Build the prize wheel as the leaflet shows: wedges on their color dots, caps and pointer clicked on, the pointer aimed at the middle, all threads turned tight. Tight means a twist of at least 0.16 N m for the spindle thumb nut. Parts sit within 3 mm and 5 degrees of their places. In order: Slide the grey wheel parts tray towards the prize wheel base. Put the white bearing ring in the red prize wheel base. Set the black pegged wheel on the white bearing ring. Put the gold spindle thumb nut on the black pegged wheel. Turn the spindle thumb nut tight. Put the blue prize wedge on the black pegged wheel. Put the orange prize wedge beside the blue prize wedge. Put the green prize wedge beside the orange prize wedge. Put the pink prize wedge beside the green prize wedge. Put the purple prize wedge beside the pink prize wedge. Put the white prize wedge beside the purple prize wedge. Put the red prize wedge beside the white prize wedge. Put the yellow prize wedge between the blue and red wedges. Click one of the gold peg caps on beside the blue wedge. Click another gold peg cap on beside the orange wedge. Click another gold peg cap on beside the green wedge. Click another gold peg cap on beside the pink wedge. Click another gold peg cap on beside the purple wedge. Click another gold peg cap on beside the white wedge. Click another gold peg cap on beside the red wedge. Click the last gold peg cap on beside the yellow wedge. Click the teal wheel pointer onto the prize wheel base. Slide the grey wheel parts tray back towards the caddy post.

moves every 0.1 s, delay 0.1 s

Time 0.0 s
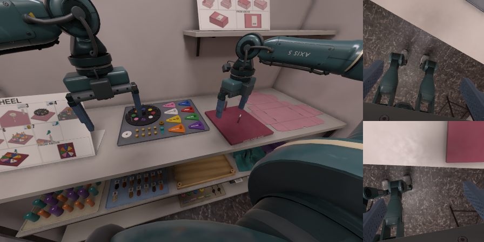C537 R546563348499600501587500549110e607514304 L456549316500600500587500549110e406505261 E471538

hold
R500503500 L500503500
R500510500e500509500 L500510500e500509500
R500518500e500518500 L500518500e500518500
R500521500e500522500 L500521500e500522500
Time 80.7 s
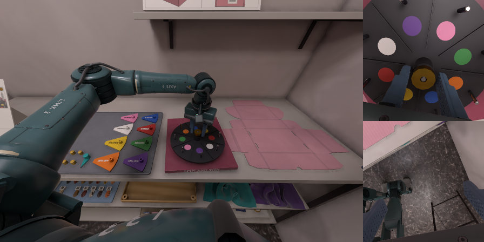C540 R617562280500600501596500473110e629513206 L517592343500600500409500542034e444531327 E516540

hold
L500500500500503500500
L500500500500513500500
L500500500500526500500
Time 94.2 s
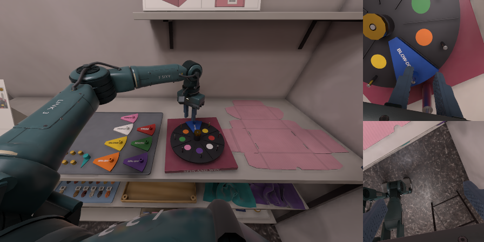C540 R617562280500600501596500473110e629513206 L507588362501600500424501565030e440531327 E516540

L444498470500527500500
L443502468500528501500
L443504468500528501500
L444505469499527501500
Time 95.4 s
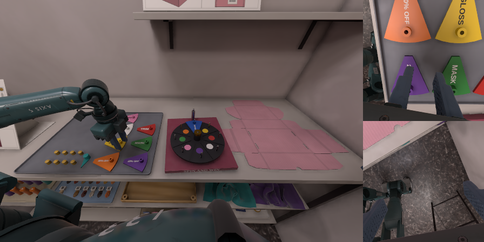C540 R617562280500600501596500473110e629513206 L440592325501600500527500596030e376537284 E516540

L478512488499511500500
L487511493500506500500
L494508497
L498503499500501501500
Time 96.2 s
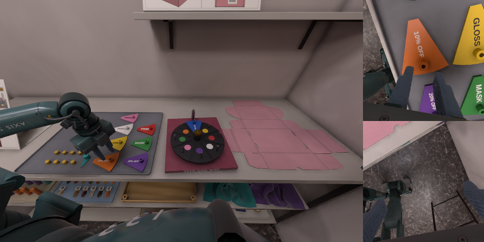C540 R617562280500600501596500473110e629513206 L429597319500600500544500590030e371539271 E516540

L500512500
L500518500
L500518500
L500516500
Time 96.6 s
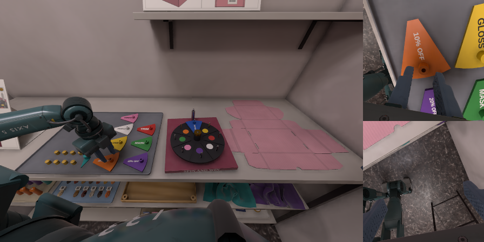C540 R617562280500600501596500473110e629513206 L429602319500600500544500590030e372539271 E516540

L500513500
L500508500
L500503500
hold
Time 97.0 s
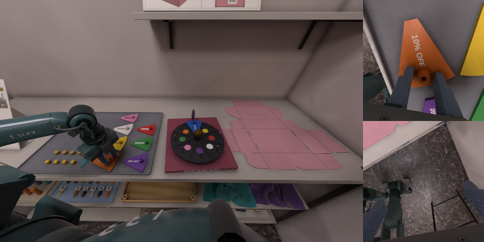C540 R617562280500600501596500473110e629513206 L429607319500600500544500590030e372539272 E516540

L500500500
L500500500500500500470
hold
hold
hold
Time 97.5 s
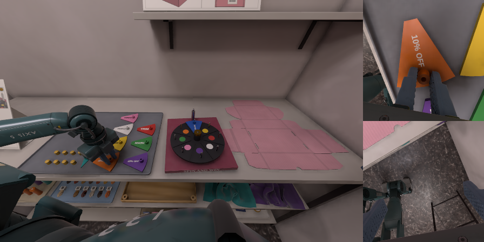C540 R617562280500600501596500473110e629513206 L429607319500600500544500590015e372539272 E516540

hold
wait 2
L500496500
L500490500
L503482502500497500500
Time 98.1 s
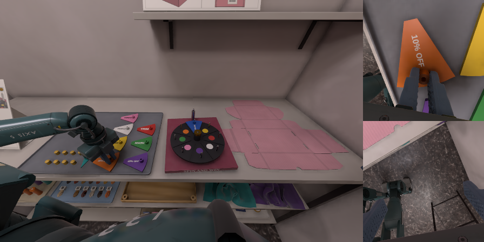C540 R617562280500600501596500473110e629513206 L429607319500600500544500590014e372539272 E516540

L508475505500492500500
L517473510500483500500
L527475516500473500500
Re500501500 L536479521500464500500e519492544
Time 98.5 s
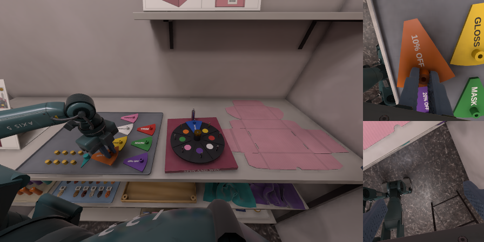C540 R617562280500600501596500473110e629513206 L433598321500600500532500595014e373539276 E516540

L542483524500459500500
L544485525500456500500
L544488524500456499500
L544491525500456499500
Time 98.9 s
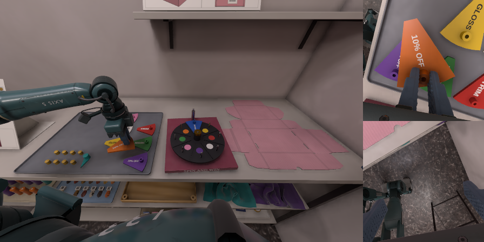C540 R617562280500600501596500473110e629513206 L449590330500600500477500597014e383535295 E516540

L544492525500456499500
L544494525500455500500e540489534
L544495525501455500500e541489530
L544496525501456500500
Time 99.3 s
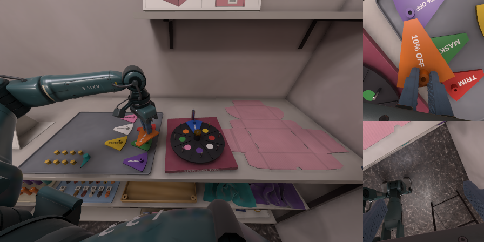C540 R617562280500600501596500473110e629513206 L468586341500600499423501564014e399531311 E516540

L544498525500456500500
L541501524500458500500
L538502522501461500500
L532503518501467499500
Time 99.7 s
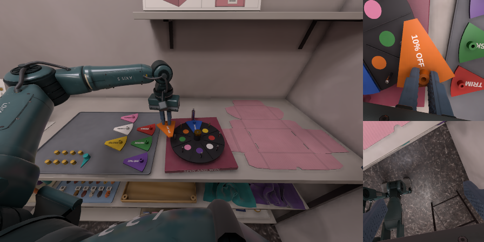C540 R617562280500600501596500473110e629513206 L486585351500600499400500507014e417529321 E516540

L526504515500474499500
L518505511500481500500
L512506507500487500500
L507504504501493500500
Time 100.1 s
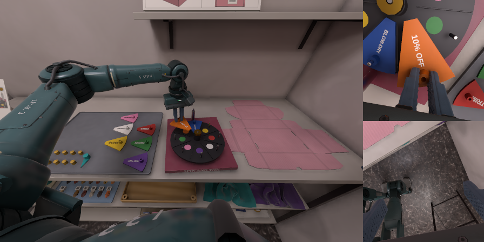C540 R617562280500600501596500473110e629513206 L497587358500600500405500467014e430530325 E516540

L503502502
L501500500500499500500
L499500500
hold
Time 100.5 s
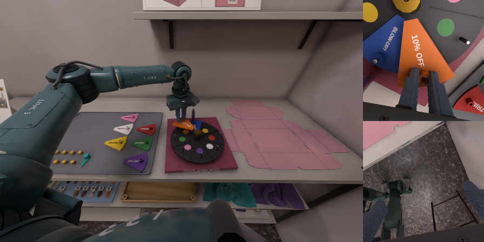C540 R617562280500600501596500473110e629513206 L499588359500600500408500461014e432530326 E516540

hold
L500500500
L500502500500501500500
L500504501
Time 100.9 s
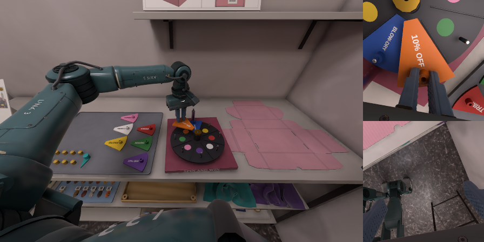C540 R617562280500600501596500473110e629513206 L499588359500600500408500461014e432530326 E516540

L500505501
L500506500
L500506500
L500506500
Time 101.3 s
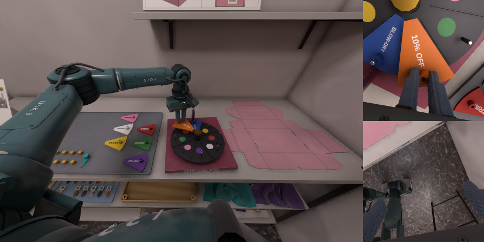C540 R617562280500600501596500473110e629513206 L499591359500600500408500462014e432531326 E516540

L500506500
L500506499
L500506500
L500506500501500499500
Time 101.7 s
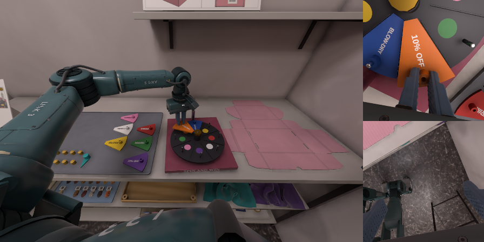C540 R617562280500600501596500473110e629513206 L499593359500600500408500461014e432532326 E516540

L500506500
L500505500500500500500
L500505500
L500506500
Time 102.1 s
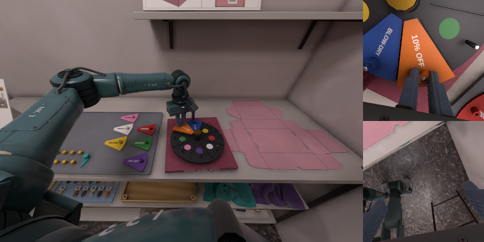C540 R617562280500600501596500473110e629513206 L499596359500600501408501461014e431534326 E516540

L500506500
L500506500
L500505500
hold
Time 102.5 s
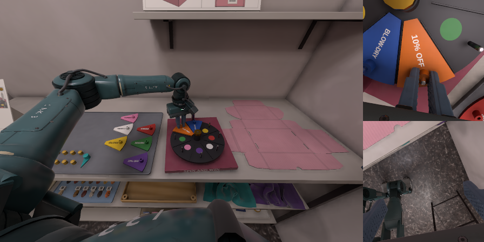C540 R617562280500600501596500473110e629513206 L499598359500600500408500461014e432535326 E516540

L500501500
hold
hold
L500501500500500500515
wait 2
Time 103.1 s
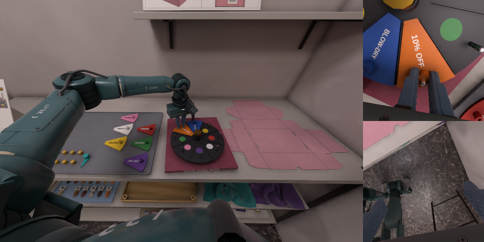C540 R617562280500600501596500473110e629513206 L499599359500600500408500462020e432535326 E516540

hold
L500498500
L500492500
L499485499
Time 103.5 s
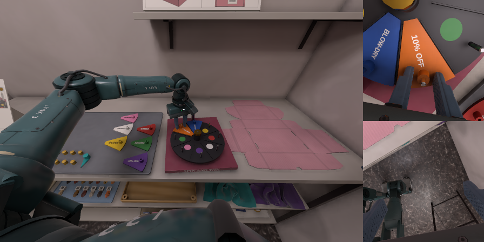C540 R617562280500600501596500473110e629513206 L499598359500600500408500462029e432535326 E516540

L495477497500502500500
L486474494500505500500
L472477488500509500500
L459486481500512500500e458492486
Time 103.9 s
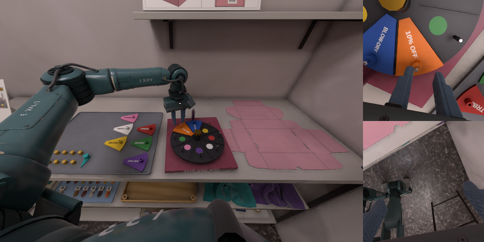C540 R617562280500600501596500473110e629513206 L495589357501600500406501466029e428531325 E516540

L449497477500515500500e448496479
L446506475500517501500
L449513476499516501500
L456515479499514500500
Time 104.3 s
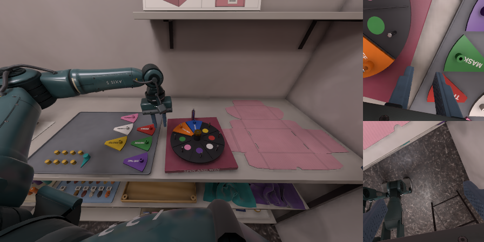C540 R617562280500600501596500473110e629513206 L474588348500600501401500488029e408530317 E516540

L465517484499510500500
L475517489500507500500
L486516494500505501500
L494513496
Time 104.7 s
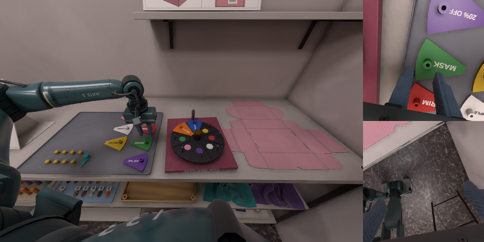C540 R617562280500600501596500473110e629513206 L461595341501600500400501501029e395534308 E516540

L498506499
hold
hold
L500500500
L500502500
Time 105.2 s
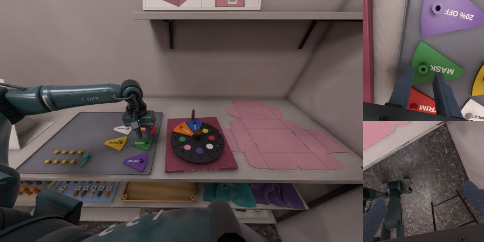C540 R617562280500600501596500473110e629513206 L460597341500600500400500503029e393535307 E516540

L500509502
L499516504
L499519503
L499518502
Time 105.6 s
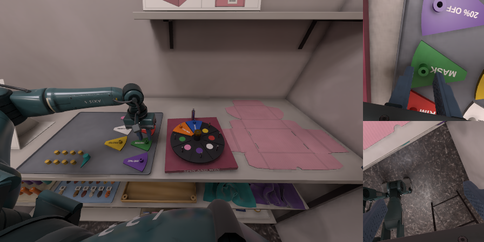C540 R617562280500600501596500473110e629513206 L460602342500600500400500503029e394536307 E516540

L500515500
L500510500
L501505500
hold
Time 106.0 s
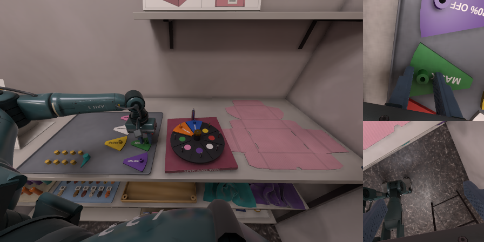C540 R617562280500600501596500473110e629513206 L459607342500600500400500503029e394538308 E516540

hold
L500500500500500500471
hold
hold
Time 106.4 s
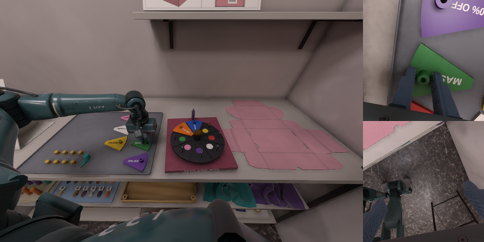C540 R617562280500600501596500473110e629513206 L460608342500600500400500503019e394538308 E516540

hold
L500499500
L500495500
L500489500
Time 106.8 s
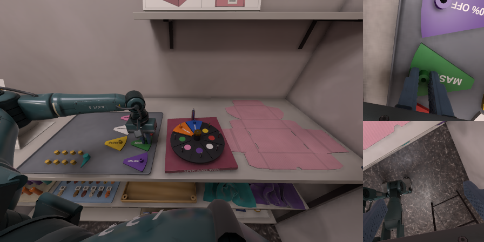C540 R617562280500600501596500473110e629513206 L460607342500600500400500503015e394538308 E516540

L501481500500504500500
L503474500500510500500e502489501
L507473500500520500500e504489503
L511476500500529500500e508490506
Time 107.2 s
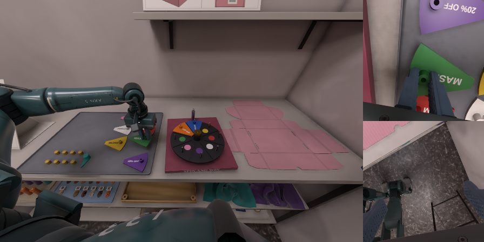C540 R617562280500600501596500473110e629513206 L460599342500600500401500512015e394536308 E516540

L514481499500537500500e509493507
L516484500500542500500e510493508
L516487500500544500500
L516489500500544500500
